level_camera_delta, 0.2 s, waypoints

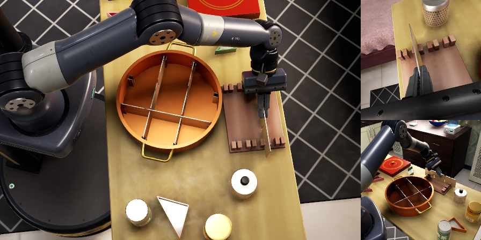R 223 1215 421, 7 72 -69, -100 0 -10, 2. Base. Camera 2042, 0 95 31, 100 0 0

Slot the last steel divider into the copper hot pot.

R500479501500500500498 B500500500
